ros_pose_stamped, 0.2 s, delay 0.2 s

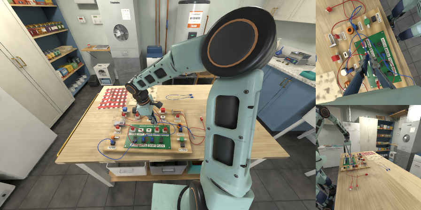R 405 186 165, 8 -25 -96, -99 7 -10, 9. Base. Camera 3 140 675, 73 5 -68, 6 -100 0
pose: {position: {x: 0.4046, y: 0.1862, z: 0.1653}, orientation: {x: 0.671, y: -0.729, z: 0.121, w: 0.059}}
gripper: {position: 0.0087}
base: {forward: 0.0000, left: 0.0000, turn_left: 0.000}

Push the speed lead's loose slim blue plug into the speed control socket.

pose: {position: {x: 0.3574, y: 0.2812, z: 0.1591}, orientation: {x: 0.668, y: -0.673, z: 0.236, w: 0.212}}
gripper: {position: 0.0000}
